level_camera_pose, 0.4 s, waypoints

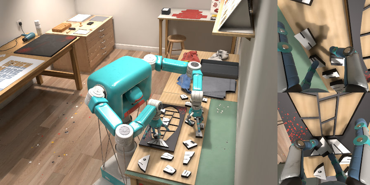R 64 1131 1273, 3 100 -8, 41 -8 -91, 37, tips 0 -26 123, 86 0 116, 0 24 123, -87 0 116. L 323 1136 1380, 0 100 0, -99 0 -13, 40, tips 0 27 123, 96 0 109, 0 -26 123, -96 0 108. Base. Camera 1212, -2 54 84, 100 4 0
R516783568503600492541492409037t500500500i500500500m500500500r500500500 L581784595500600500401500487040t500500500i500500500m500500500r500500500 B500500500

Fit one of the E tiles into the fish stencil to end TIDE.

R522784575499600491489491401022t500504499m500494498 L593787602500600500401500510040
